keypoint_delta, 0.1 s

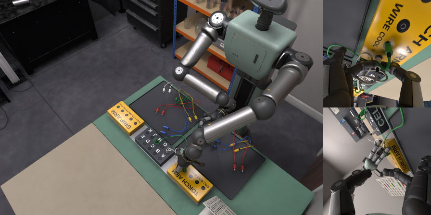R 198 1135 656, -70 17 -69, 46 85 -25, 23, tips 0 -21 129, 23 100 131, 0 19 130, -23 102 129. L 76 1201 513, -22 96 17, -41 7 -91, 8, tips 0 15 129, 23 -78 145, 0 -10 131, -23 -77 145. Base. Camera 1271, -1 81 59, 100 1 0

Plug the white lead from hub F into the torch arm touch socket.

R500500500497497500501505498t500499500i500502498m500501500r500499501 L500512501504499507498500494t500481487i500500500m500529477r500499500 B500500500
